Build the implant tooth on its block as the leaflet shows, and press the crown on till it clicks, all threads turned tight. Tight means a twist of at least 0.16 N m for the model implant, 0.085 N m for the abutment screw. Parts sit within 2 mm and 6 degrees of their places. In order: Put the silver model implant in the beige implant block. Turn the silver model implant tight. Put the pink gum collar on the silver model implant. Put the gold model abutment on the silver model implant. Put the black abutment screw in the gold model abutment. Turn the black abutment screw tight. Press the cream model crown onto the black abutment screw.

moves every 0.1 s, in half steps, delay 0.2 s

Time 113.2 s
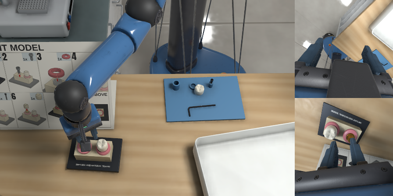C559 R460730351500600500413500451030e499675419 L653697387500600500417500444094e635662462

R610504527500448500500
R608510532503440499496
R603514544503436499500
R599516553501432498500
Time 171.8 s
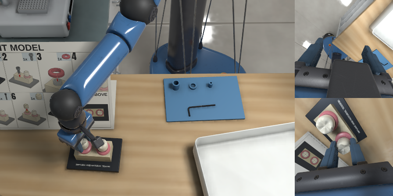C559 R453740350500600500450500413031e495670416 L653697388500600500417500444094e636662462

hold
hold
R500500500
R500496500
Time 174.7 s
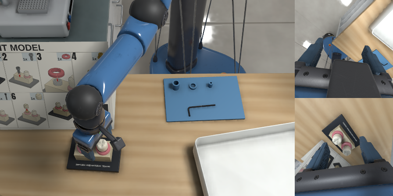C559 R468720340500600500450500413071e502670412 L653697388500600500417500444094e635662462

hold
hold
hold
hold
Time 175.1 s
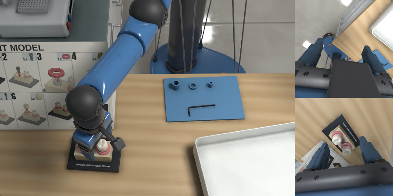C559 R468720340500600500450500413071e502670412 L653697387500600500417500444094e635662462

hold
hold
hold
hold
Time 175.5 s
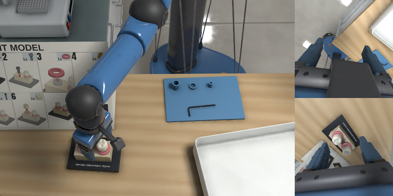C559 R468720340500600500450500413071e502670412 L653697388500600500417500444094e635662462

done
